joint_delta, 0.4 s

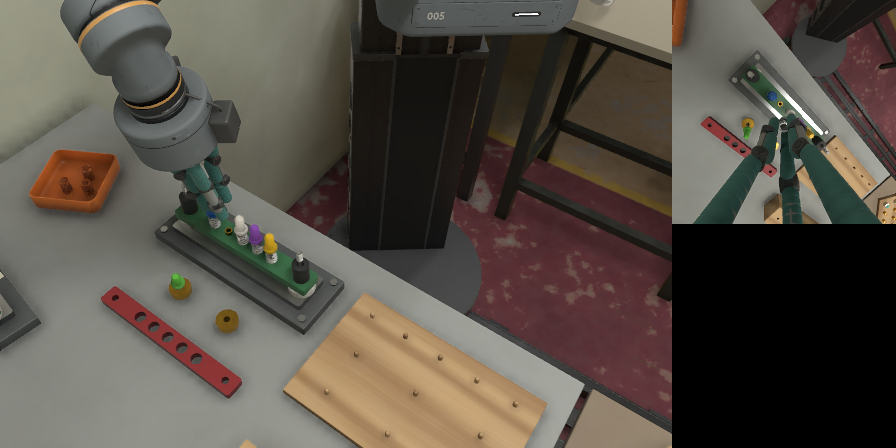R joints 39 6 40 102 -17 58 -111, 407 -332 142, -15 13 -98, -77 60 20, 15. Torso joints 840. Base. Camera 940 -192 737, -64 2 -77, 3 100 0

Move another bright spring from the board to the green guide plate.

R504511541524511424517496 B500500500
